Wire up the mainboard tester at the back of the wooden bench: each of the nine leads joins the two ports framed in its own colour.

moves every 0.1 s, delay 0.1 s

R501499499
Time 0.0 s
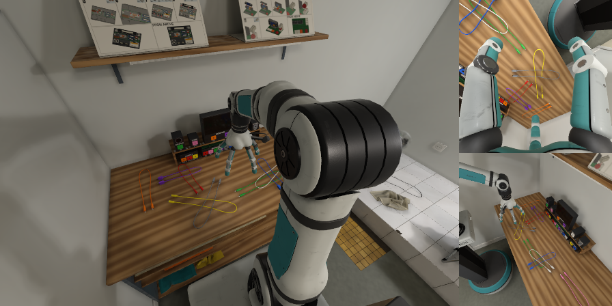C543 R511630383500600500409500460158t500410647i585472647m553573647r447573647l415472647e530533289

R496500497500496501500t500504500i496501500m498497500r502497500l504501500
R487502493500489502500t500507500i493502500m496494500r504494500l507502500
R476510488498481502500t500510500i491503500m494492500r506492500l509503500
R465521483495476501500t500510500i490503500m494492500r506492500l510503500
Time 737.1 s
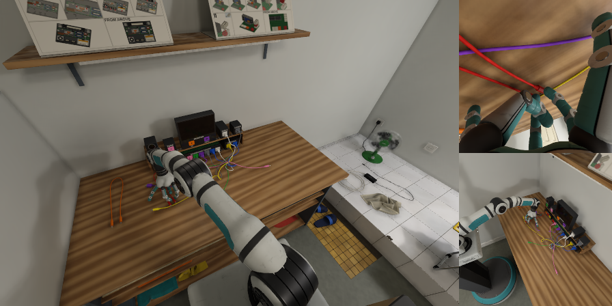C543 R421712396518594471548466419035t500528600i610464630m514519646r486520647l389464630e473610345

hold
hold
R501498499
hold
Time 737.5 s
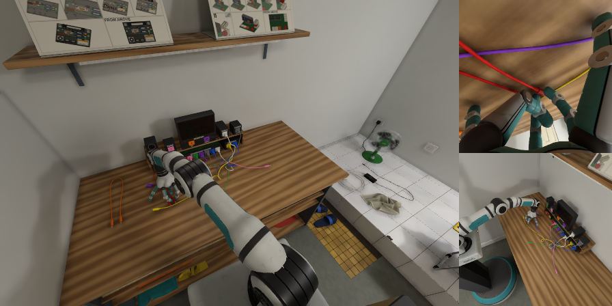C543 R422713396518594471548466419035t500528600i610464630m514519646r486520647l389464630e473611346

hold
Rm497495500r503495500
hold
Rm496495500r503495500
Rm496495500r504495500
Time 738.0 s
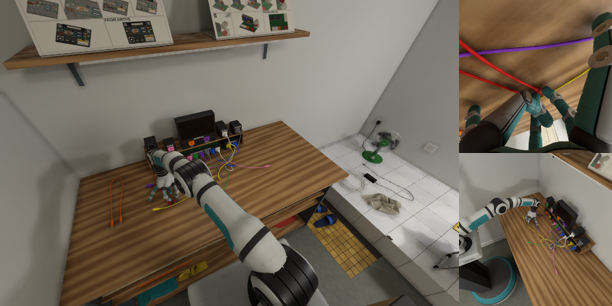C543 R422713396518594471548466419029t500528600i610464630m512516647r488516647l389464630e473610345

Rm496495500r504495500
Rm496495500r504495500
Rm495495499r505495499
Rm494496499r506496499
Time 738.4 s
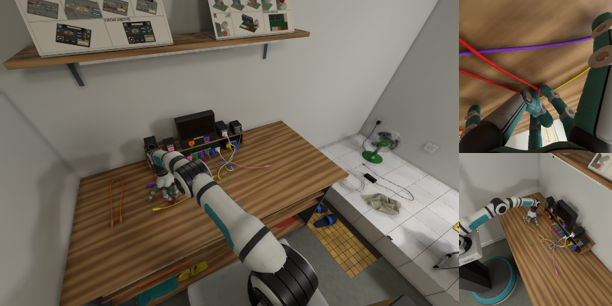C543 R421712396518594471548466419025t500528600i610464630m511513648r489513649l389464630e473610346

Rm493497499r507497499
Rm492498499r509497498
hold
hold
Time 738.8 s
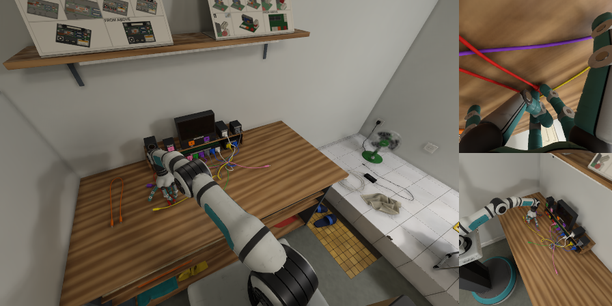C543 R421712396518594471548466419023t500528600i610464630m510512650r490512650l389464630e473610346

hold
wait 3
R501501499
R501500499
hold
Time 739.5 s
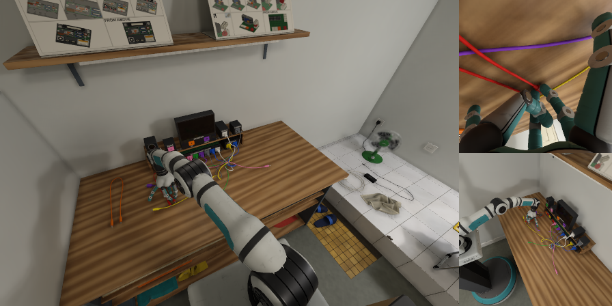C543 R421712396518594471548466419023t500528600i610464630m510512650r490512650l389464630e473610346

R502499499
R502498499
hold
R501498499
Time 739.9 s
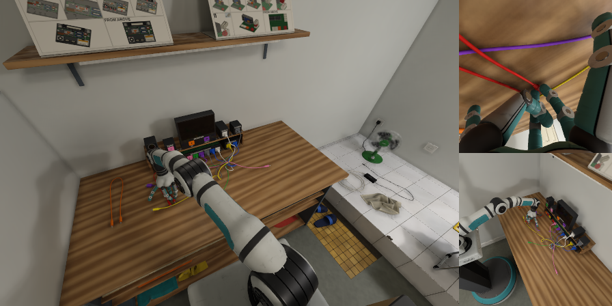C543 R422711396518594471548466419022t500528600i610464630m510511650r491511650l389464630e473609345

hold
hold
hold
hold
R501498500
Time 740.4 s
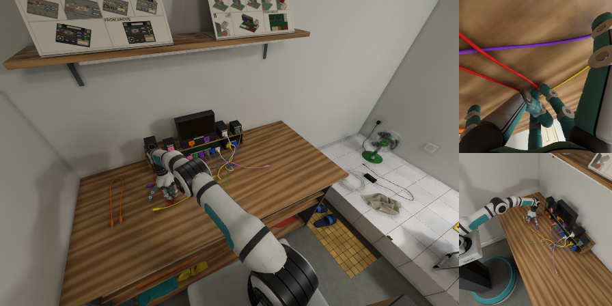C543 R421711396518594471548466419022t500528600i610464630m510511650r491511650l389464630e473609345

R501496500
R502495499
R502494499
R501493500
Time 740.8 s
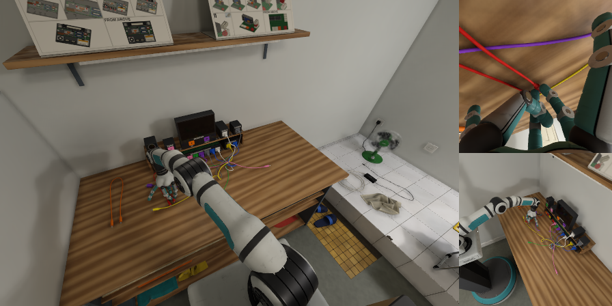C543 R422710396518594471548466419022t500528600i610464630m510511650r491511650l389464630e473608345

R501491500
R501490499
R501491499
R502493499
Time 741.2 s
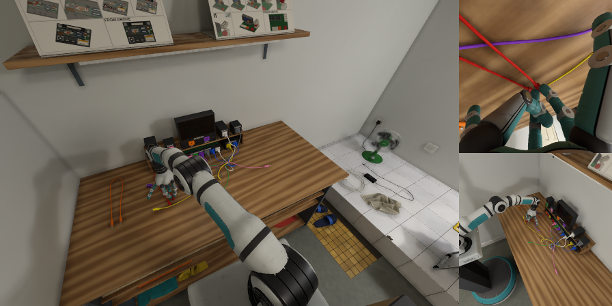C543 R421707396518594471548466419022t500528600i610464630m510511650r491510650l389464630e474606345

R502495499
hold
hold
R501499500
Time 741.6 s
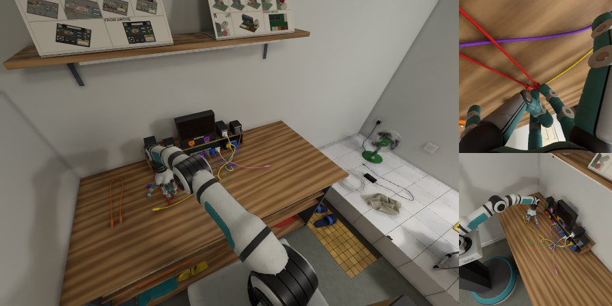C543 R422706396518594471548466419022t500528600i610464630m510511650r491510650l389464630e474605345

hold
Ri494502505l501500500
Ri489504509r508498498l512504509
Ri487505509l513504509
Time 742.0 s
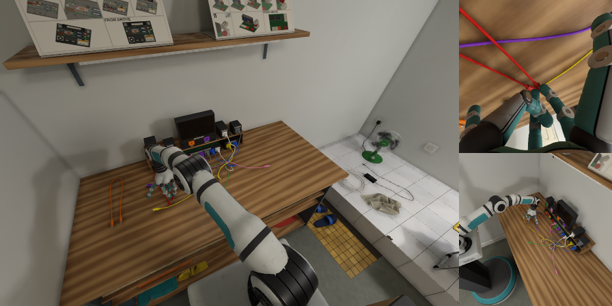C543 R422706396518594471548466419022t500528600i608464632m510511650r491510650l389464630e474605345

Ri487505509l513504509
Ri486505508l513504508
Ri486504507r508498498l514505507
Ri486504506m492498497l514505506
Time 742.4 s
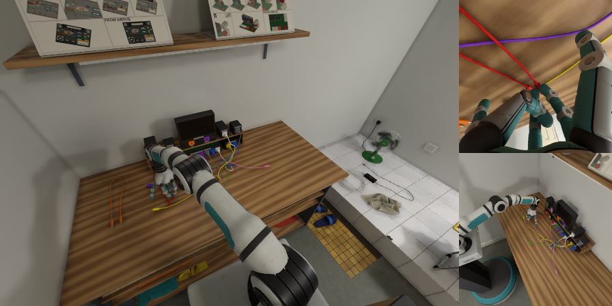C543 R422706396518594471548466419021t500528600i592470643m510511650r492509650l405469641e474605345

Ri486505505l514505506
Ri485505505r506498498l514505505
Ri485505504l515505504
Ri485505503l515505503
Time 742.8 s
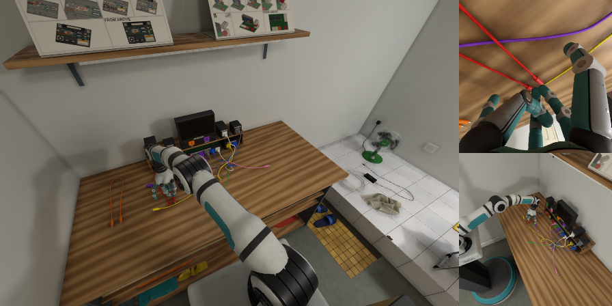C543 R422706396518594471548466419018t500528600i575476649m507511649r495508649l422475648e474605345

Ri485505502l515505502
Ri485505502l515505502
R502499498i473509499l527508499
R506499493499502500500i473509498l526508498
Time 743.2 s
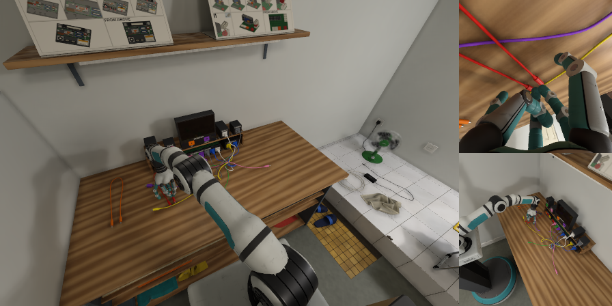C543 R422706396518594471548466419017t500528600i558481652m507511649r495508649l440481651e474605345

R509499489499504501500i474508496l524508498
R508500491i480506495l520507497
R504499496500501500500l516505497
Rl511503498
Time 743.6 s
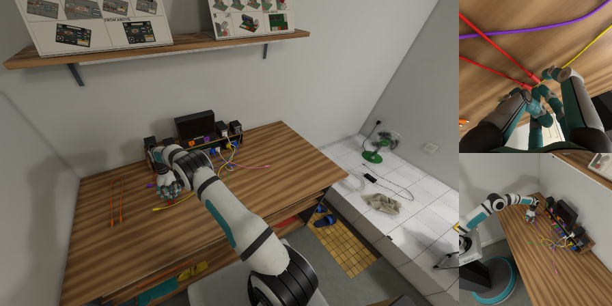C543 R424706393516594470545466418017t500528600i528491648m507511649r495508649l469490648e475600344

hold
Ri493502500m506508501r493508502l508503500
Rm507509500r492509501
Rm507509500r492509501
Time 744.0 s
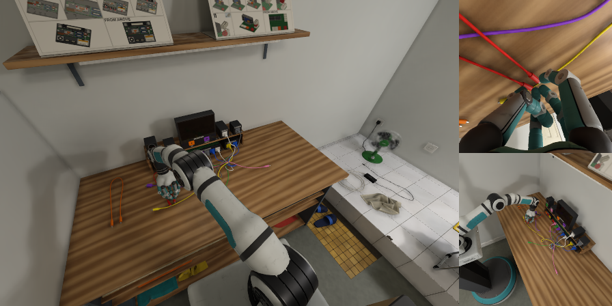C543 R424706392516594469545465418022t500528600i521493647m509513649r493510650l479493647e475600344

Rm507509499r493509500
Rm503504498r494509500
Rr496505499
Rr500501497
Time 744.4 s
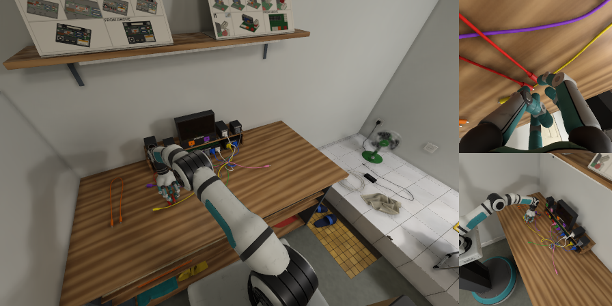C543 R424706393516594469545465418037t500528600i517494647m515522648r485521650l482494647e475600344

Rr501498497
hold
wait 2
R502504500
R502509500
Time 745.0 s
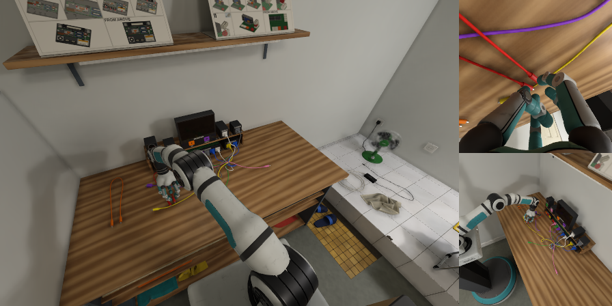C543 R424706393516594470545465418036t500528600i517494647m515522647r486519647l483495647e475600344

R501510500
R501508500
R501505499
R501503499
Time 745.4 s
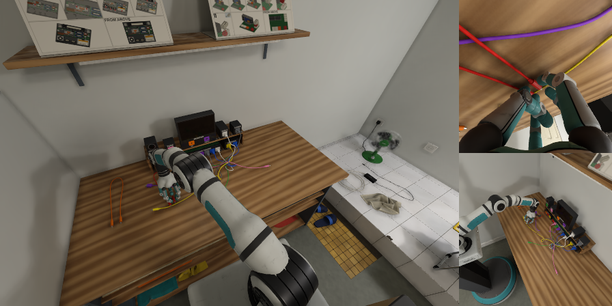C543 R424710393516594469545465418036t500528600i517494647m515522647r486519647l483495647e474603345

R501502499
R501501500501501500500
hold
hold
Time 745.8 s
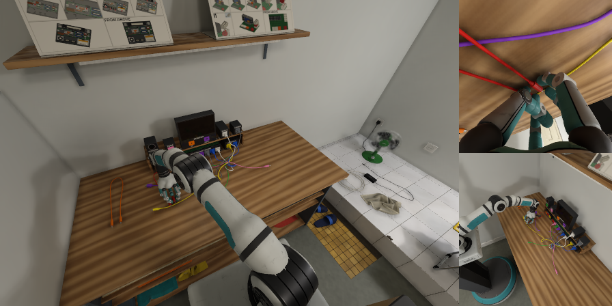C543 R424712393516594470544466417036t500528600i517494647m515522647r486519647l483495647e474604345

Rl500498499
hold
Rl505500500
Ri495502500l505502500
hold
Rl504503500
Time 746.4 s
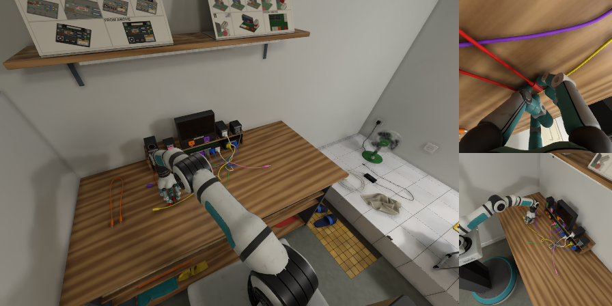C543 R424712393516594470544466417036t500528600i515495647m515522647r486519647l486495646e474604345

Rl504502500
Rl505502500
Ri498501500
Rl505501500
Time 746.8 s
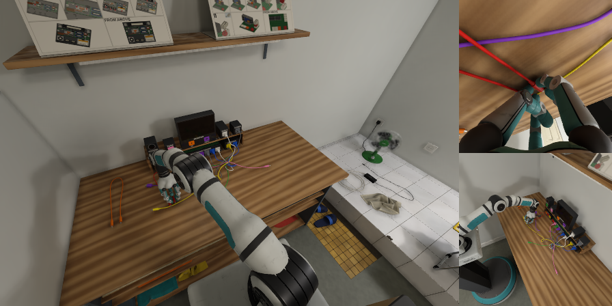C543 R424712393516594470544466417036t500528600i513496647m515522647r486519647l489497647e474604345

Rl505501499
Rl506501499
Rl508501497
Rl508500496
hold
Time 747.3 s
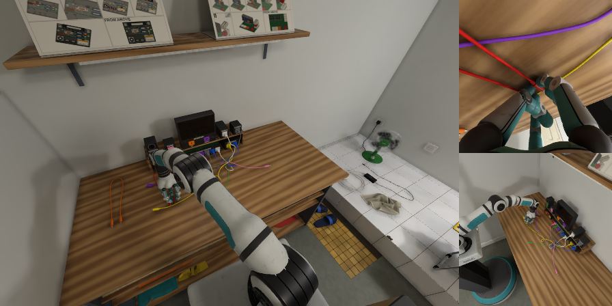C543 R424711393516594470544466417036t500528600i514497648m515522647r486519647l492498648e474604345

Ri505498501m499498500l495499501
Rt500500499l495499501
Ri505498500
Rl495498501
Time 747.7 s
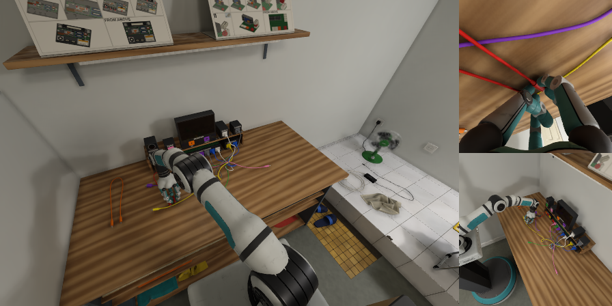C543 R424711393516594470544466417036t500528600i515497648m515521647r486519647l491498648e474604345

Rt500500501i504498500
Ri505497501l496497501
Ri506497501l496497500
Ri507497502
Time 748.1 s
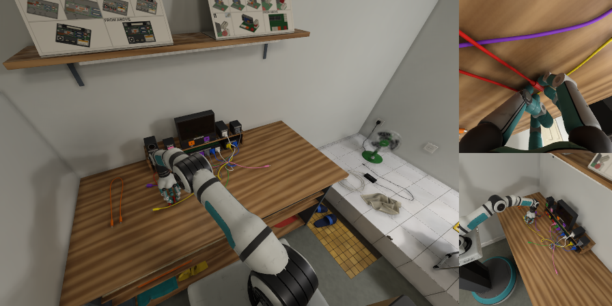C543 R424711393516594470544466417035t500528600i519495647m514520647r486519647l488497648e474604345

Ri507497503l495497501
Rt500500499i503499502l492496502
Ri499500501l490497504
R502500499i496501500
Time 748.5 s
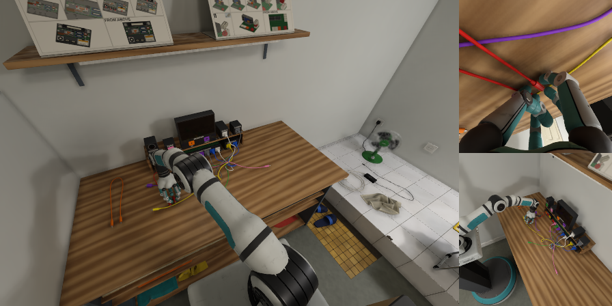C543 R424711393516594470544466417035t500528600i522495648m514520647r486519647l484494648e474604345

Ri495501500l495500503
Rt500500501i497501500l497501502
R501498498i501500500l499501501
R501497498l500502501
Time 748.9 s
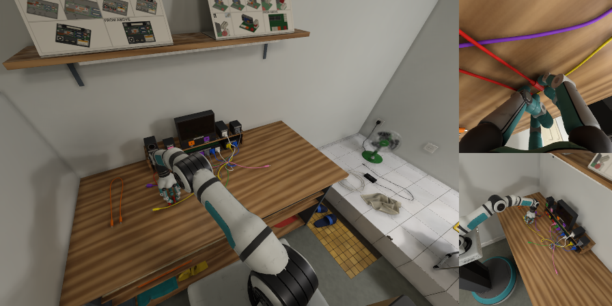C543 R424711393516594470544466417035t500528599i518496648m514520647r486519647l482495649e474603345

R501497499l501501501
Rl501500500
R501499499
Ri501499500l498498500
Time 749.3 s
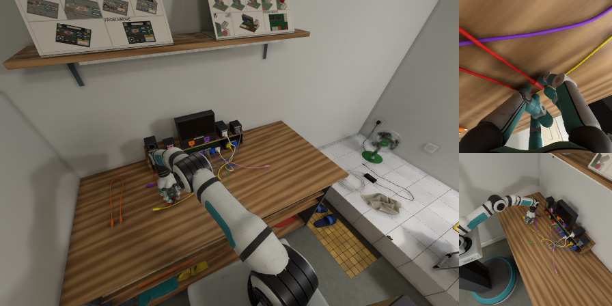C543 R424711393516594470544466417035t500528600i519495648m514520647r486519647l482496650e474603345

R501498501503500502500i501499499l496497500
R501496504507500504500l496498500
R500495505509500505500i501499499l496498500
R499496505510499505500l496499500
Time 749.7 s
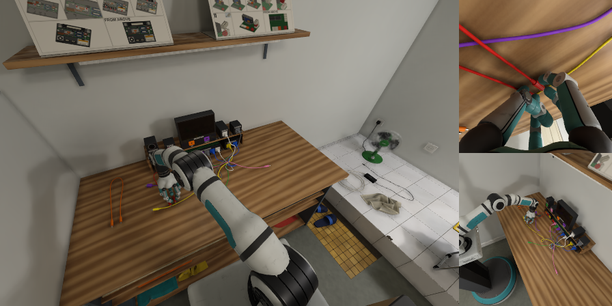C543 R424711393514595473545469416035t500528600i520495648m514520647r486519647l481494649e475599344

R500498504508499504500l498499499
Ri501499500
R501499500l501500499
Rl501500498
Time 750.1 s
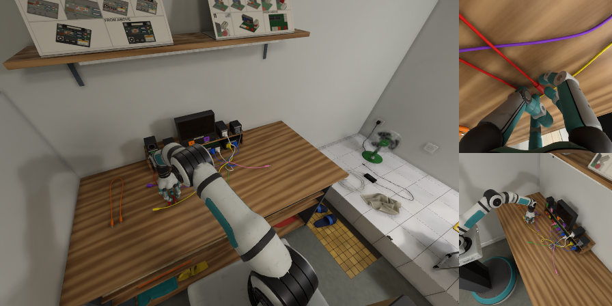C543 R423710396509598485547482413035t500528600i521494647m514520647r486519647l477493649e476592342

Rl499500499
Rl501500499
hold
hold
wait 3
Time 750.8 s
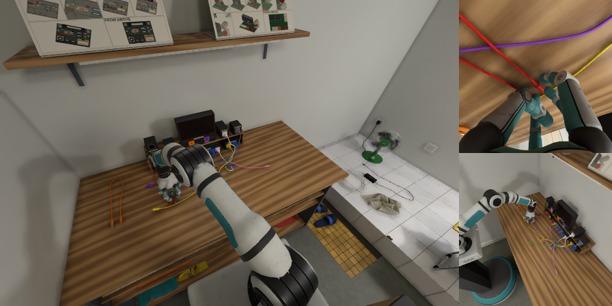C543 R423710396509598485547482413035t500528600i522493647m514520647r486519647l479493647e476592342

Rt500500501
hold
Rt500500499
Rt500500499
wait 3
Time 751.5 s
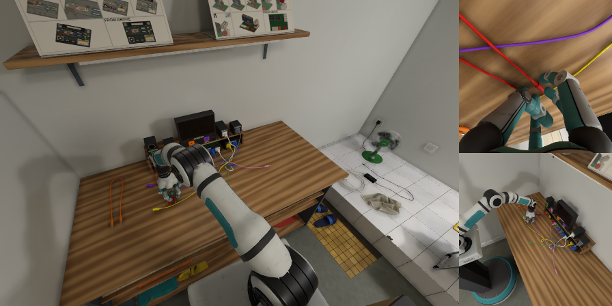C543 R423710396509598485547482413035t500528600i522493647m514520647r486519647l479493647e476592342

R502501500501500501500t500500501
R502503500503499502500
R501503500
R501502500
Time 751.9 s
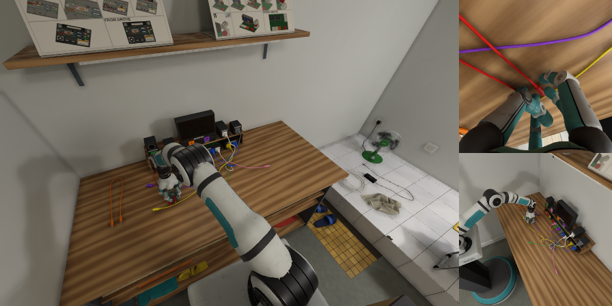C543 R423711396507599487547485413035t500528600i522493647m514520647r486519647l479493647e476591342

R501502500
hold
hold
Ri500499499
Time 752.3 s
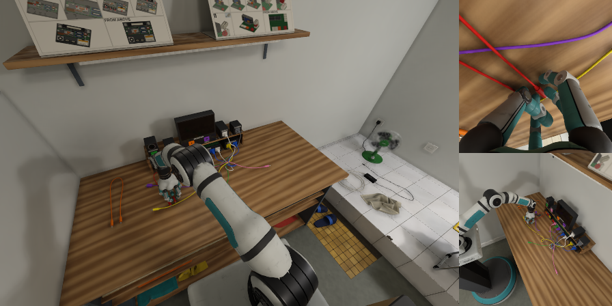C543 R423712396507599487548485413035t500528601i521493647m514520647r486519647l479493647e476592342

Ri499499499
Rl499500499
Rm497496500r503496500l499501499
hold
Ri500501500m497496500r503496500
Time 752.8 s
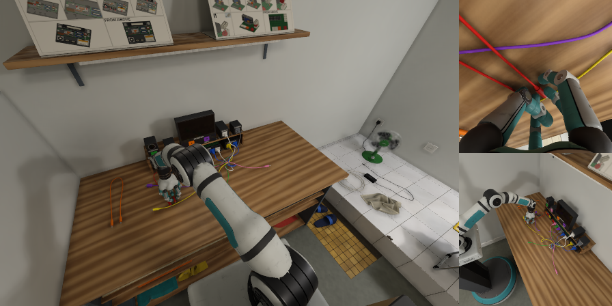C543 R423712396507599487548485413033t500528601i521492646m513518647r487518647l479493646e476592342

Rm497496500r503496500l500499501
Rm497496500r503496500
Rm497496500r503496500
Rm497496500r504497500
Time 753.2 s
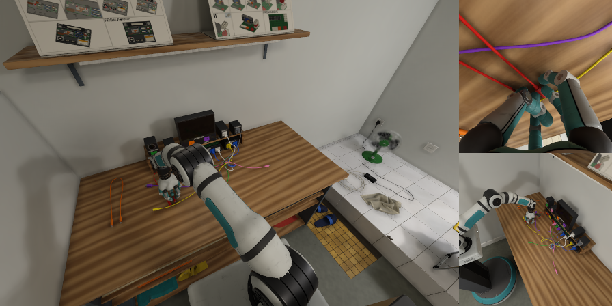C543 R423712396507599487548485413027t500528601i521493646m511514648r489514648l478493647e476592342

Rm495496499r505497499
Rm493495498r508496498
Rm491495495r509496496
Rm491497496r509497496
hold
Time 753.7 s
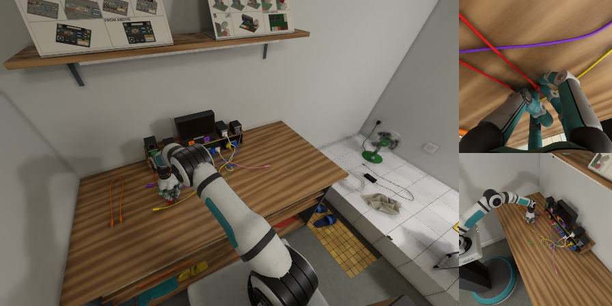C543 R423711396507599487548485413023t500528601i521493646m510511648r490511648l478493647e476591342

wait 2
R501499500
hold
R501498499
hold
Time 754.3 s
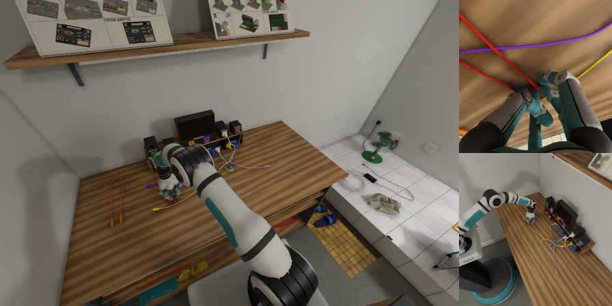C543 R423711396507599487548485413022t500528601i521493646m510511648r490510648l478493647e476592342

R501497499
hold
hold
R502498500
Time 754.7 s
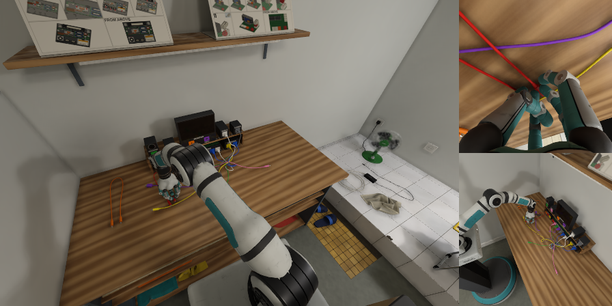C543 R423711396507599487548485413022t500528601i521493646m510511648r490510648l478493647e476591342

hold
hold
hold
R501497499
R501495499
